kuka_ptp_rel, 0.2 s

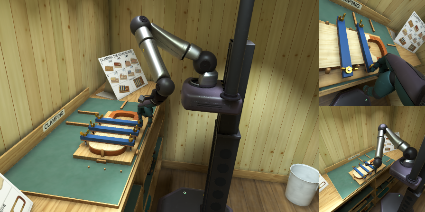R joints -1 65 64 130 -94 91 167, 311 178 106, -1 -1 -100, 76 -65 0, 27, tips 15 16 124, 15 73 125, 7 43 74, -10 41 66, -21 40 59. Torso joints 834. Base. Camera 117 1185 647, 12 -91 -41, -99 -15 5

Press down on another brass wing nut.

GRIP(31.8)
SET_index({index_x 0.5, index_y 2.3, index_z 0.0})
SET_base({forward 0.3, left 0.4, turn_left 0.02})
